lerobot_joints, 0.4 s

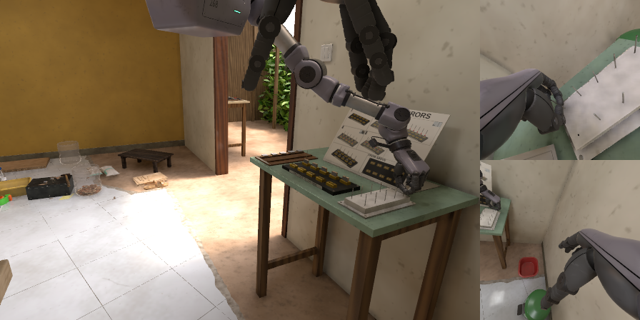R joints -24 96 92 -51 38 142, 455 -448 375, -8 16 -98, 93 37 -1, 96, tips 15 -12 123, 26 105 124, 5 106 125, -16 106 122, -40 102 103. L joints 36 3 35 37 -48 -63, 602 227 19, 1 0 -100, -75 66 -1, 0, tips 15 -40 108, 21 -51 109, 5 -43 68, -11 -40 61, -27 -38 55. Torso joints 630. Base. Camera 540 -743 384, -46 83 -30, 87 49 1
{"right_j1.pos": -24.5, "right_j2.pos": 96.2, "right_j3.pos": 91.9, "right_j4.pos": -51.2, "right_j5.pos": 37.5, "right_j6.pos": 141.9, "right_grip.pos": 100, "right_thumb_x.pos": 15.0, "right_thumb_y.pos": -12.1, "right_thumb_z.pos": 123.1, "right_index_x.pos": 25.9, "right_index_y.pos": 105.4, "right_index_z.pos": 124.4, "right_middle_x.pos": 5.0, "right_middle_y.pos": 106.3, "right_middle_z.pos": 125.3, "right_ring_x.pos": -16.1, "right_ring_y.pos": 106.2, "right_ring_z.pos": 121.7, "right_little_x.pos": -39.7, "right_little_y.pos": 102.0, "right_little_z.pos": 103.2, "left_j1.pos": 35.6, "left_j2.pos": 3.2, "left_j3.pos": 35.2, "left_j4.pos": 37.5, "left_j5.pos": -47.9, "left_j6.pos": -62.9, "left_grip.pos": 0, "left_thumb_x.pos": 14.9, "left_thumb_y.pos": -40.5, "left_thumb_z.pos": 107.6, "left_index_x.pos": 21.3, "left_index_y.pos": -51.5, "left_index_z.pos": 109.2, "left_middle_x.pos": 5.0, "left_middle_y.pos": -43.2, "left_middle_z.pos": 68.1, "left_ring_x.pos": -11.4, "left_ring_y.pos": -40.0, "left_ring_z.pos": 60.6, "left_little_x.pos": -27.1, "left_little_y.pos": -37.6, "left_little_z.pos": 54.9, "t1.pos": 630.2, "forward.pos": 0.0, "left.pos": 0.0, "turn_left.pos": 0.0}

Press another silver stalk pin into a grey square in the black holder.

{"right_j1.pos": -24.6, "right_j2.pos": 96.2, "right_j3.pos": 92.0, "right_j4.pos": -51.1, "right_j5.pos": 37.4, "right_j6.pos": 141.9, "right_grip.pos": 100, "right_thumb_x.pos": 15.0, "right_thumb_y.pos": -12.0, "right_thumb_z.pos": 123.1, "right_index_x.pos": 25.9, "right_index_y.pos": 105.4, "right_index_z.pos": 124.5, "right_middle_x.pos": 5.0, "right_middle_y.pos": 106.3, "right_middle_z.pos": 125.3, "right_ring_x.pos": -16.1, "right_ring_y.pos": 106.2, "right_ring_z.pos": 121.8, "right_little_x.pos": -39.7, "right_little_y.pos": 102.0, "right_little_z.pos": 103.2, "left_j1.pos": 32.0, "left_j2.pos": 3.2, "left_j3.pos": 45.6, "left_j4.pos": 33.9, "left_j5.pos": -53.6, "left_j6.pos": -57.3, "left_grip.pos": 0, "left_thumb_x.pos": 19.3, "left_thumb_y.pos": -57.5, "left_thumb_z.pos": 96.6, "left_index_x.pos": 20.3, "left_index_y.pos": -34.7, "left_index_z.pos": 96.6, "left_middle_x.pos": 5.0, "left_middle_y.pos": -43.2, "left_middle_z.pos": 63.7, "left_ring_x.pos": -11.4, "left_ring_y.pos": -41.1, "left_ring_z.pos": 57.6, "left_little_x.pos": -27.2, "left_little_y.pos": -38.8, "left_little_z.pos": 52.0, "t1.pos": 630.3, "forward.pos": -0.1, "left.pos": 0.1, "turn_left.pos": 0.0}
